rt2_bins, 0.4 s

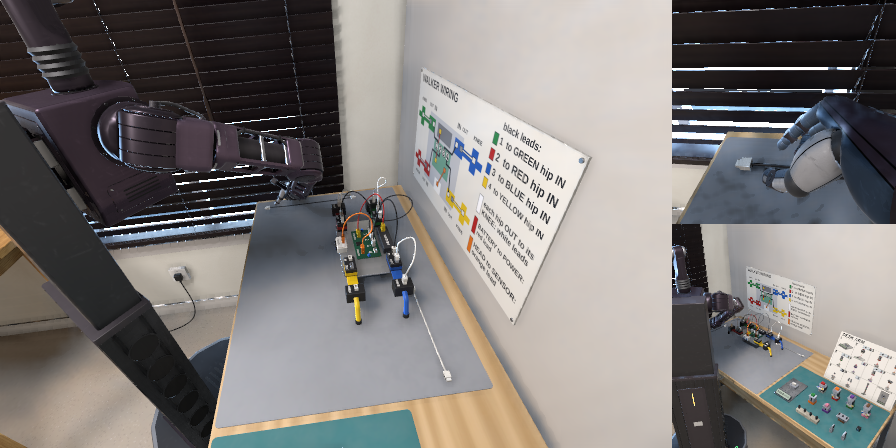R 504 71 50, -26 64 -73, 90 44 6, 14, tips 12 21 104, 13 58 106, 6 37 63, -8 34 56, -18 33 50. Base. Camera -155 -695 646, 64 49 -60, 56 -83 -8

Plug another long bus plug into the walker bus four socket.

0 125 144 114 129 139 122 211 128 128 128 128 128 128 128 128 128 128 128 128 128 128 128 128 128 128
